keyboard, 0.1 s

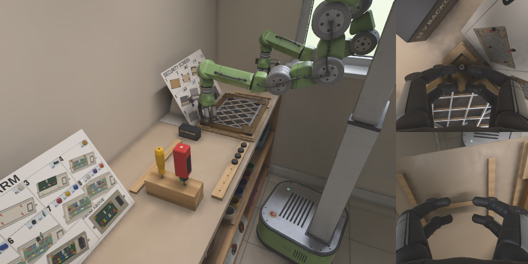R 373 606 1423, 0 100 0, -53 0 -85, 36, tips 18 -26 131, 18 26 131, -18 26 131, -18 -26 131. L 27 638 1047, 0 100 0, -33 0 94, 16, tips 18 16 130, 18 -15 130, -18 -14 130, -18 14 130. Base. Camera 676, -2 56 83, 100 3 0

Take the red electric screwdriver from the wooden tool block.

-
